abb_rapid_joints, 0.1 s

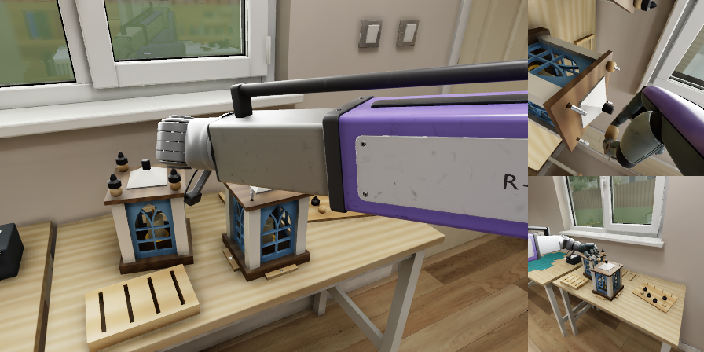R joints -32 79 138 -69 -82 22, 663 144 263, -6 -90 -43, 100 -4 -6, 1, tips 15 31 122, 16 62 122, 7 32 74, -8 28 69, -16 30 60. Torso joints 708. Base. Camera 84 392 550, 82 -35 -44, -39 -92 1
MoveAbsJ [-31.9,79.1,138.0,-68.5,-81.7,21.7], vmax, fine, tool0;
g_MoveTo 1.4;
Set_thumb [15.0,30.7,121.9];
Set_index [15.8,62.5,122.3];
Set_middle [6.6,31.6,73.9];
Set_ring [-8.0,28.3,68.7];
Set_little [-16.1,30.0,60.1];
Set_torso [707.7];
Set_base [0.0,0.0,0.0];

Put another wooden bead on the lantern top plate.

MoveAbsJ [-36.1,76.0,158.7,-74.3,-86.1,25.8], vmax, fine, tool0;
g_MoveTo 0.0;
Set_thumb [16.3,45.6,116.9];
Set_index [17.7,49.4,119.2];
Set_middle [6.6,31.5,73.6];
Set_ring [-8.2,28.2,66.5];
Set_little [-15.6,30.7,61.3];
Set_base [0.0,0.1,0.0];
